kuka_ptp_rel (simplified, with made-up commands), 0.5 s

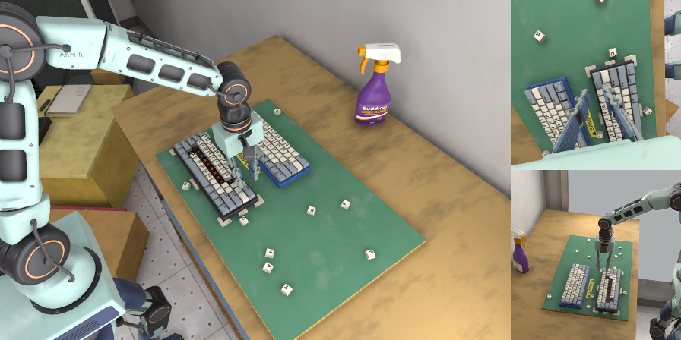R joints -26 24 -32 107 15 53 78, 487 2 1047, 0 -1 -100, -100 -1 0, 30. Torso joints 419. Base. Camera 243 -511 1754, 30 56 -77, 83 -55 -8

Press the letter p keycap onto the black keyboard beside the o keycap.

PTP_REL {A1 19.27, A2 10.50, A3 6.40, A4 -16.29, A5 1.86, A6 5.27, A7 -34.59}
